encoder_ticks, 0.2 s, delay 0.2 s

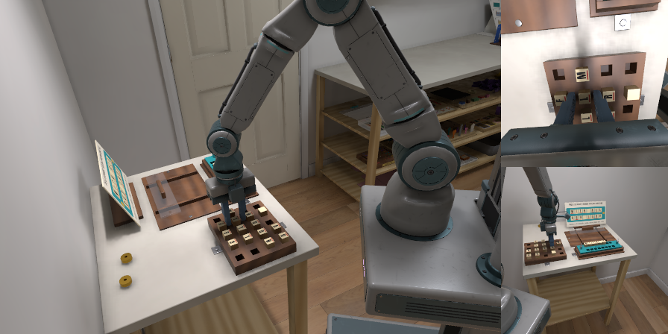R joints -1 26 5 121 -4 33 -118, 482 38 49, 0 0 -100, -80 -60 0, 29. Torso joints 519. Base. Camera 243 714 615, 23 -83 -51, -97 -22 -8
2034,2344,2100,3424,2008,2426,701,29,519,0,0,2048

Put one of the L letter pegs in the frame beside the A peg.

2034,2352,2099,3425,2006,2416,702,0,519,0,0,2048
